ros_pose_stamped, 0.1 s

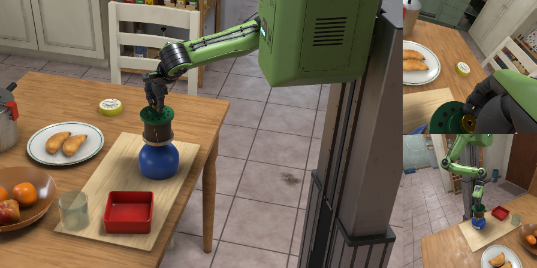R 312 -432 248, 1 -2 -100, 27 -96 2, 32, tips 15 23 124, 24 70 125, 6 71 125, -10 40 66. Base. Camera 411 948 1086, -14 -82 -56, -99 16 1
pose: {position: {x: 0.3119, y: -0.4318, z: 0.2482}, orientation: {x: 0.990, y: 0.137, z: 0.001, w: 0.011}}
gripper: {position: 0.0321}
thumb: {thumb_x: 0.0149, thumb_y: 0.0231, thumb_z: 0.1244}
index: {index_x: 0.0240, index_y: 0.0698, index_z: 0.1248}
middle: {middle_x: 0.0063, middle_y: 0.0706, middle_z: 0.1249}
ring: {ring_x: -0.0098, ring_y: 0.0404, ring_z: 0.0656}
base: {forward: 0.0000, left: 0.0000, turn_left: 0.000}

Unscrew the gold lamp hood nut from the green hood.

pose: {position: {x: 0.3112, y: -0.4349, z: 0.2480}, orientation: {x: 0.996, y: -0.089, z: 0.008, w: 0.003}}
gripper: {position: 0.0323}
thumb: {thumb_x: 0.0148, thumb_y: 0.0233, thumb_z: 0.1244}
ring: {ring_x: -0.0098, ring_y: 0.0407, ring_z: 0.0654}
base: {forward: -0.0002, left: 0.0000, turn_left: 0.000}
